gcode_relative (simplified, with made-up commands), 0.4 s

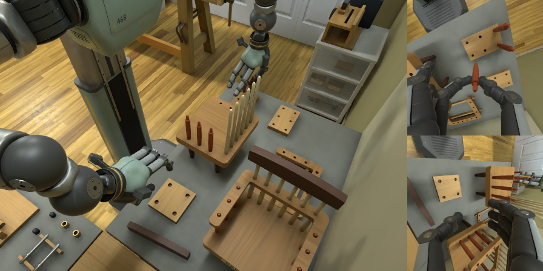R 427 -318 263, 0 64 -77, 0 77 64, 46, tips 0 -32 145, 23 32 146, 0 32 146, -23 31 146. L 438 200 177, 1 0 -100, 46 89 0, 8, tips 0 14 144, 23 -79 145, 0 -11 146, -23 -84 143. Base. Camera 694 -522 823, -33 52 -79, 84 54 0

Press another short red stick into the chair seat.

T1 G91 G1 X0.1 Y-0.6 Z-0.2 A0.0 B0.0 C0.0 S46.5
T2 G91 G1 X20.6 Y-79.4 Z64.8 A-0.9 B-0.1 C12.4 S0.0
T2 M100 (index) 0.0 1.1 1.1
